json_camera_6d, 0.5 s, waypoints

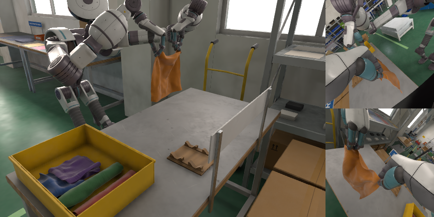R -34 -291 1224, -1 91 42, 97 11 -21, 0, tips 18 58 151, 27 68 156, 5 60 154. L 88 -357 1366, -1 91 42, 80 -25 54, 0, tips 21 -53 154, 28 -70 155, 5 -62 154. Base. Camera 1465, 1 -91 -42
{"right": {"position": [-0.034, -0.291, 1.224], "rotation": [0.233, -0.404, 0.884, 0.972, 0.107, -0.207], "gripper": 0.000, "thumb": [0.018, 0.058, 0.151], "index": [0.027, 0.068, 0.156], "middle": [0.005, 0.060, 0.154]}, "left": {"position": [0.088, -0.357, 1.366], "rotation": [-0.596, -0.345, 0.725, 0.803, -0.247, 0.542], "gripper": 0.000, "thumb": [0.021, -0.053, 0.154], "index": [0.028, -0.070, 0.155], "middle": [0.005, -0.062, 0.154]}, "base": [0.000, 0.000, 0.000]}

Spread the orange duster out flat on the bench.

{"right": {"position": [-0.034, -0.291, 1.224], "rotation": [0.232, -0.404, 0.885, 0.973, 0.108, -0.205], "gripper": 0.000, "thumb": [0.025, 0.081, 0.140], "index": [0.029, 0.046, 0.146], "middle": [0.007, 0.051, 0.150]}, "left": {"position": [0.088, -0.357, 1.366], "rotation": [-0.595, -0.345, 0.725, 0.803, -0.247, 0.542], "gripper": 0.000, "thumb": [0.025, -0.084, 0.140], "index": [0.029, -0.049, 0.146], "middle": [0.006, -0.053, 0.149]}, "base": [0.000, 0.000, 0.000]}
